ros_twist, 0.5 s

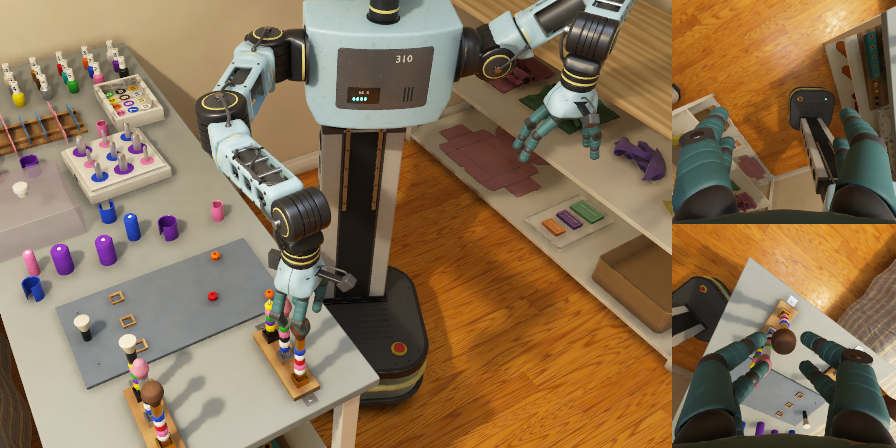R 613 -203 209, 0 0 -100, 87 -49 0, 34, tips 19 -25 131, 19 25 131, -19 25 131, -19 -25 131. L 386 277 361, 0 0 -100, 0 -100 0, 112, tips 19 66 131, 19 -66 131, -19 -66 131, -19 66 131. Base. Camera 1333 -246 1076, -73 10 -68, 10 99 4

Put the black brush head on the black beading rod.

right_twist: {linear: {x: -0.027, y: -0.087, z: -0.002}, angular: {x: -0.06, y: 0.04, z: -0.01}}
right_gripper: {position: 0.035}
right_thumb: {thumb_x: 0.000, thumb_y: 0.000, thumb_z: 0.000}
right_index: {index_x: 0.000, index_y: 0.002, index_z: 0.000}
right_middle: {middle_x: 0.000, middle_y: 0.000, middle_z: 0.000}
right_ring: {ring_x: 0.000, ring_y: -0.003, ring_z: 0.000}
left_twist: {linear: {x: 0.000, y: 0.000, z: 0.000}, angular: {x: 0.00, y: 0.00, z: 0.00}}
left_gripper: {position: 0.112}
left_thumb: {thumb_x: 0.000, thumb_y: 0.000, thumb_z: 0.000}
left_index: {index_x: 0.000, index_y: 0.000, index_z: 0.000}
left_middle: {middle_x: 0.000, middle_y: 0.000, middle_z: 0.000}
left_ring: {ring_x: 0.000, ring_y: 0.000, ring_z: 0.000}
cmd_vel: {linear: {x: 0.000, y: 0.000}, angular: {z: 0.000}}
